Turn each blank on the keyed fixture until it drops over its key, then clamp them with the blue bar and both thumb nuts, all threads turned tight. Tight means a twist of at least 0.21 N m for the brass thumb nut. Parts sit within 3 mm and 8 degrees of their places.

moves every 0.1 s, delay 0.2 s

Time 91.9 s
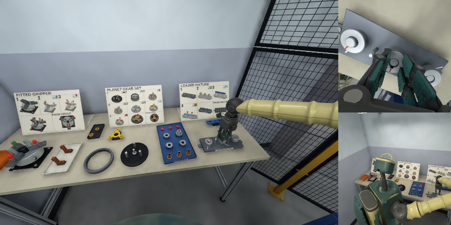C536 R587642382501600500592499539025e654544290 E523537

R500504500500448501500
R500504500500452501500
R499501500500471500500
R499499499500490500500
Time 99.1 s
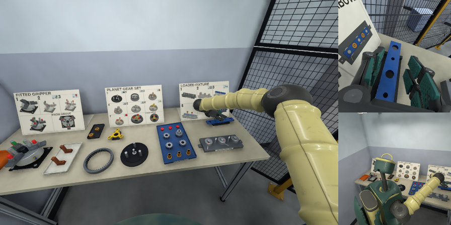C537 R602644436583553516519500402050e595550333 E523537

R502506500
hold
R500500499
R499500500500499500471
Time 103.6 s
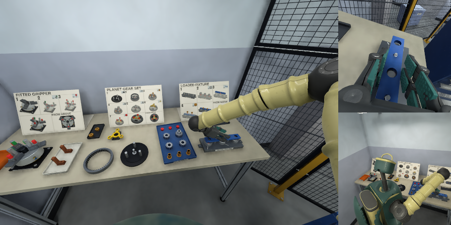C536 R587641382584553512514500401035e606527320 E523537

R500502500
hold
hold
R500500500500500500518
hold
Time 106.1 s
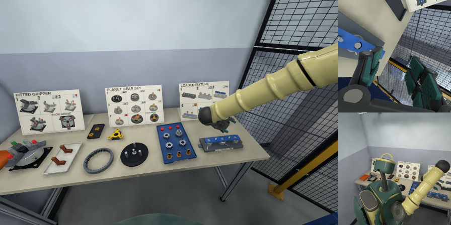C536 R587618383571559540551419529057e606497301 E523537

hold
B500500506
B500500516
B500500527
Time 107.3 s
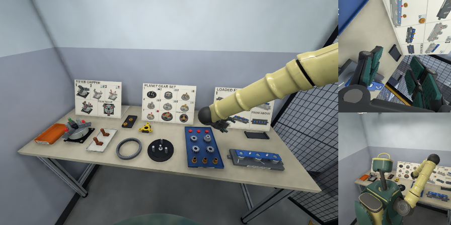C536 R586618383570559540551419529057e608497298 E523537

B500500577
B500500575
B500500571
B500500566
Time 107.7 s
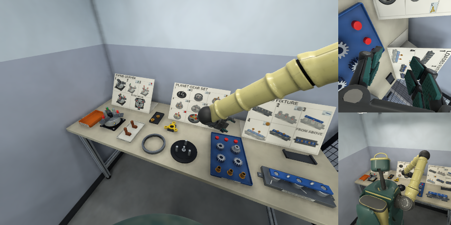C536 R586618383570559540551419529057e608497298 E523537

B500500560
B500500552
R501500499 B500500542
B500500532
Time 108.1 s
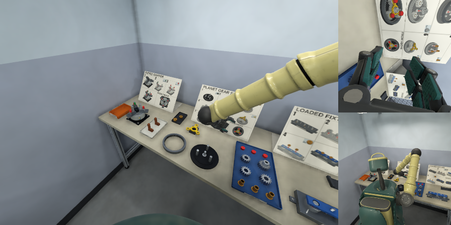C537 R586618383570559540551419529057e607497299 E523537

B500500521
R501499499 B500500510
R502499499500501500500
R501500499
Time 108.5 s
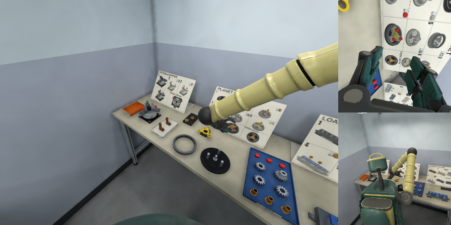C537 R586618383570559540551419529057e606497301 E523537

hold
hold
hold
R491503516500496508500
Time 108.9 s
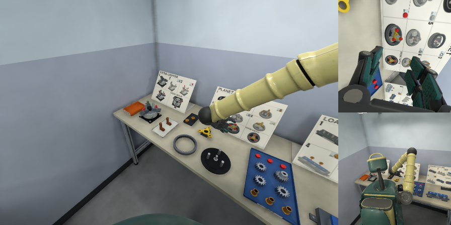C536 R587618383571559539551419529057e606497301 E523537

R482507533499491516500
R477509544498488519500
R473510550497487519503
R471509553498487517500
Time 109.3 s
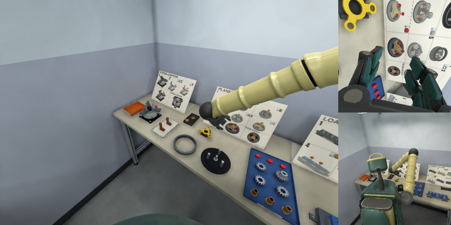C536 R581620392558569544560428535057e610500301 E523537

R470509555500486515500
R470510556500486514500
R471510555497487514500
R474509548490489513500
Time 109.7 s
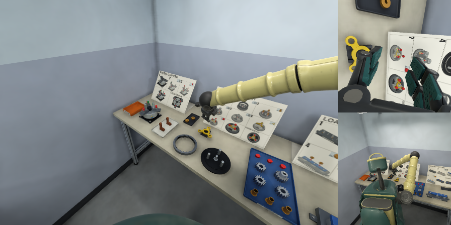C536 R567625419527582550567446551060e617516309 E523537

R477507540484491512500
R481506534480493510500
R484506529478495508500
R485508524479495505500
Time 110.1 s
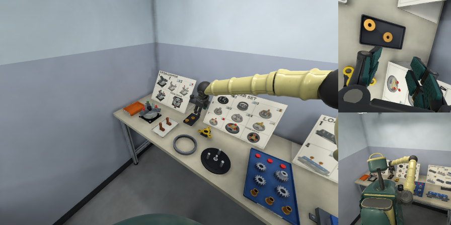C536 R558627435508593536567468567060e615530317 E523537

R486509521481496503500
R490512515486497502500
R494516508492498500500
R498520503497499499500
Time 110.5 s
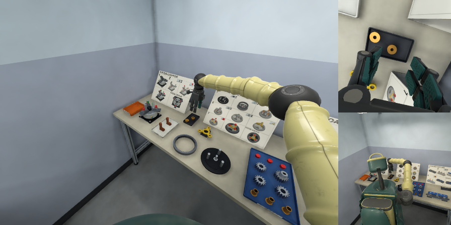C537 R552631445500600505564496577060e599549331 E523537

R498521501
R498515500
R499505500
R500500500
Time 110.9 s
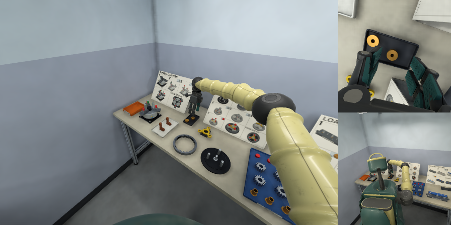C537 R550640447500600500562500578060e591559335 E523537

hold
R501500500
hold
R501504498500500500482
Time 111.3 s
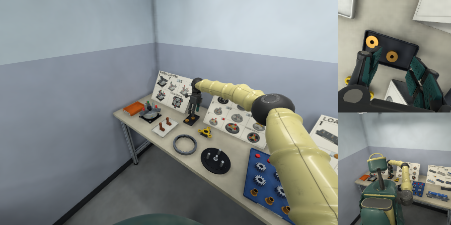C536 R550640447500600500562500578060e591559336 E523537

R500514495
R500523495500501500482
R501523497
R500518498
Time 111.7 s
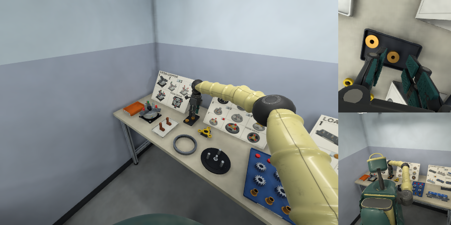C536 R551646446500600500563500578038e592562336 E523537

R499513499
R499510499
hold
hold
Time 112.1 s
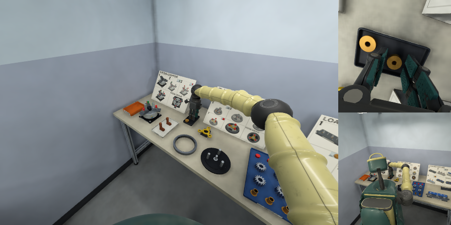C536 R551652445500600500563500578039e593565336 E523537

R500499500500500500475
hold
R500500500
hold
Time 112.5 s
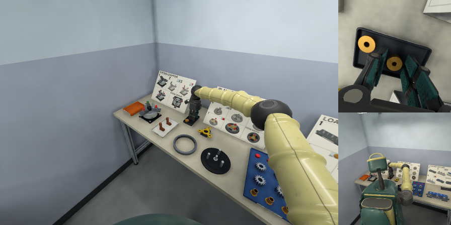C536 R551653445500600500563500578027e593565336 E523537

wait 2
E495500
E475502
E444504
E410507
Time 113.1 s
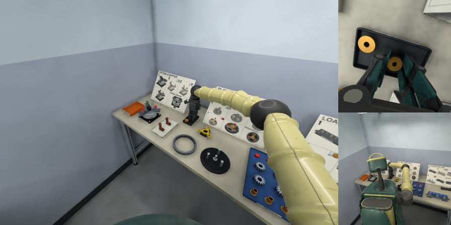C537 R548653446500600500562500578027e591565337 E522537

E386508
E376509
E382508
E404507
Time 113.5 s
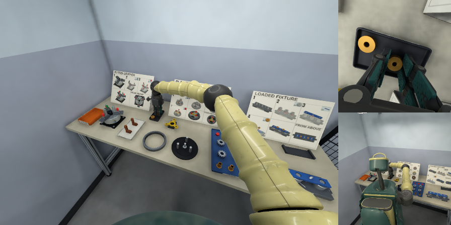C538 R463652447500600500528500596027e544565363 E500538

E438504
hold
hold
hold
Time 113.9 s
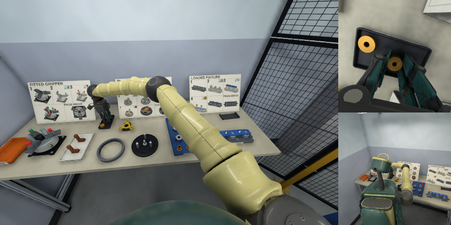C540 R381652415500600500489500599027e489564369 E477540

hold
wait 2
R500478500
R501456500
R507447499502500502500
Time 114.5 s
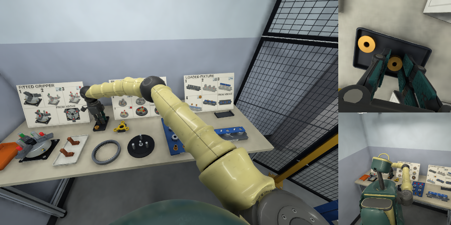C540 R377652412500600500486500599027e485564368 E476540

R515454497505500505500
R527466497508500508500
R536479496511499511500
R542485494514499513500
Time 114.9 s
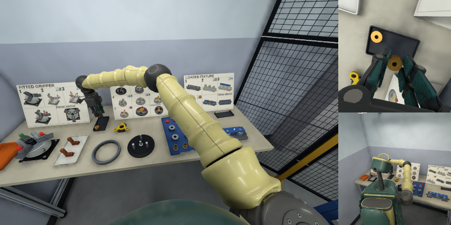C540 R380632412496600505486495599027e494550371 E476540

R547488493516500513500
R550489493517501512500
R552490493518501511500
R550490494519501510500e543457485
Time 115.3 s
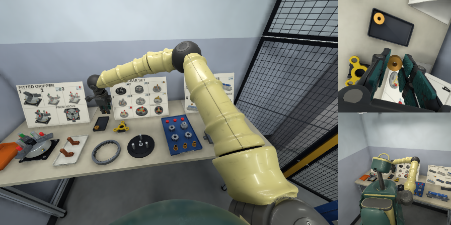C540 R398625409478594526489471595027e523531375 E476540

R547490493519501508500e528454479
R547490493519502506500e522460479
R551490493519503505500e532480489
R557492493518503503500
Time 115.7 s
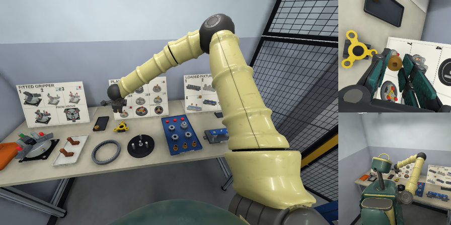C540 R423620406463576554498441581027e545508367 E476540

R560494494514503500500
R560497493509504496500
R558498491505505493500
R558499491502505492500
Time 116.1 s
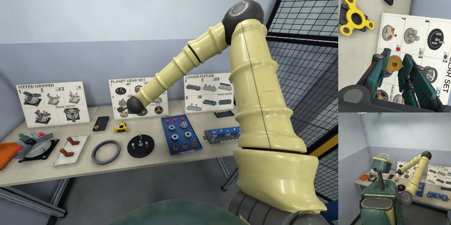C540 R445617403462561570502425566027e560506366 E476540

R561500493501505491500
R562500493501505491500
R562500492501505491500
R561499492501505491500
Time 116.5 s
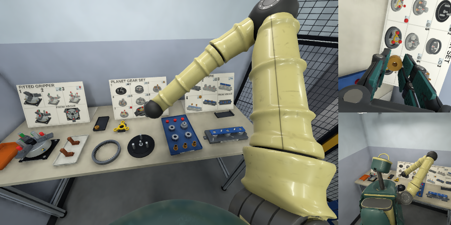C540 R471616399473560575498422562027e577502360 E476540

R561500492500504491500
R561500493499504491500
R561501493498505491500
R561502492495505491500
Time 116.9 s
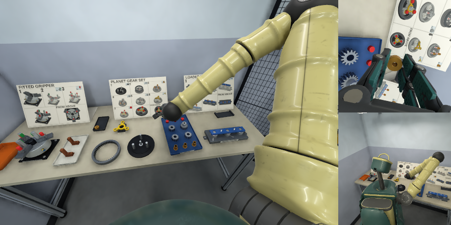C540 R499616395484562577492421561027e596499351 E476540

R561505491489504491500
R560508491483503492500
R558509492479503492500
R557510492477503493500e500466459
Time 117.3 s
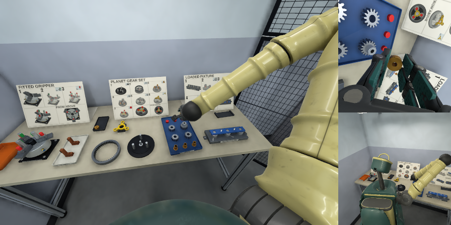C540 R526618391495569572487428568027e616496336 E476540

R551508492478502495500
R546506494480502497500
R543506495481501498500e474472484
R540506495483501500500e475477490
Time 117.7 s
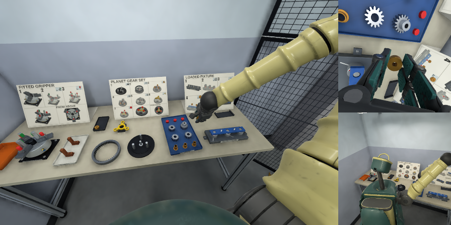C540 R553623386503590543484458589027e617481316 E476540

R538505496484501500500e482486495
R540506496483500501500e494496499
R543510495482500502500e507506503
R539511495484500502500e514511506
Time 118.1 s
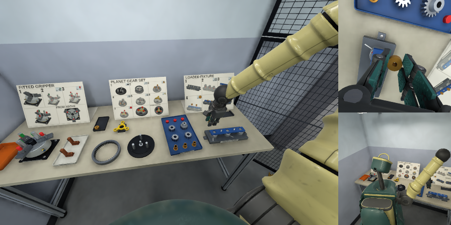C540 R571626384503598519485482597027e612475313 E476540

R523508498490500502500e509509506
R508506501e502505507
R501507501e497504509
R499508499
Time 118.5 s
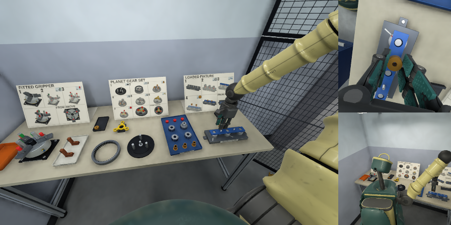C540 R583631381499600500485499599027e616479314 E476540

hold
R501501500
hold
hold
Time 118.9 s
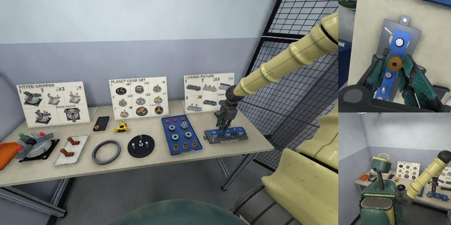C540 R584634382500600500485500599027e615480317 E476540

hold
R499499500
R499499500
R498499500
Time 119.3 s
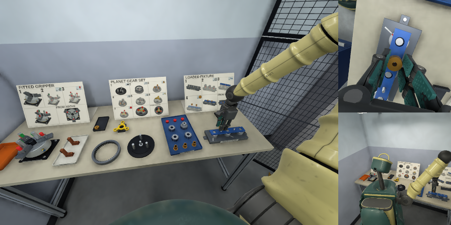C540 R584634382500600500485500599027e616480317 E476540

hold
hold
hold
R503499499
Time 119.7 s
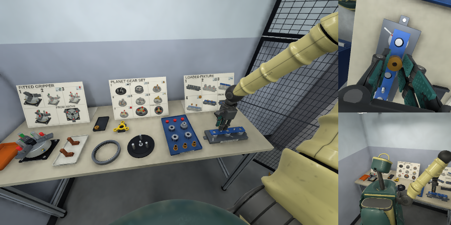C540 R584634382500600500485500599027e615480317 E476540

R505499499
R504499499
R503499499
hold
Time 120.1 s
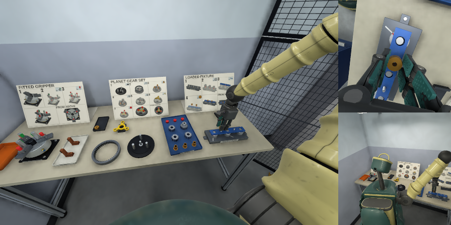C540 R585634382500600500485500599027e616481316 E476540

hold
hold
R499501500
R499502500
R499503500
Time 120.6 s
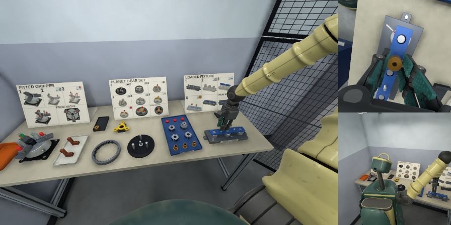C540 R586634381500600500485500599027e617481316 E476540

R500503500
R500504500
R499504499
R499504499
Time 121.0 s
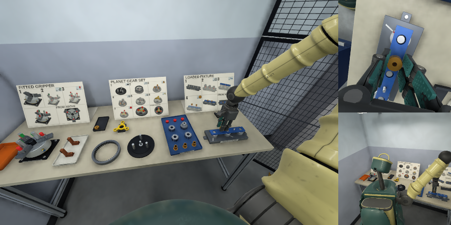C540 R586635382500600500485500599027e617482318 E476540

R499504500500504500500
R500502500500523500500e479493509
R500501500500543499500
R500501500499552499500e456484514
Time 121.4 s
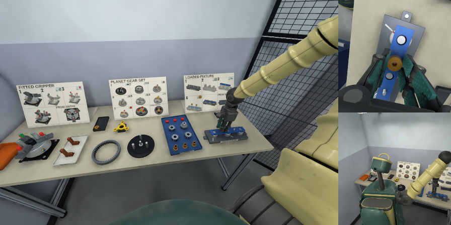C540 R586637382500600500492500600027e613481320 E476540

R500500500499554499500
R500500499499554498500
R499500500499551498500e458491513
R499500500500530499500
